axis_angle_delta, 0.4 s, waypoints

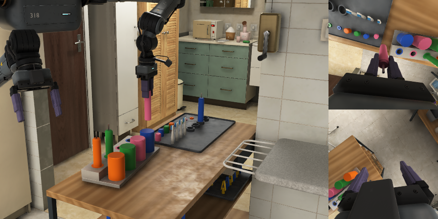R 507 -302 295, 44 -10 -89, -16 -99 3, 94. L 337 263 219, 0 0 -100, 36 -93 0, 27. Camera 1458 -793 619, -67 69 -29, 72 70 1

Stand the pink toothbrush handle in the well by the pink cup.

right position: 0.0 0.0 -0.1; rotation: 0.92 0.34 0.22 0.1
left position: 3.3 -14.6 -1.0; rotation: -0.39 0.03 0.92 1.3; gripper: 0.0
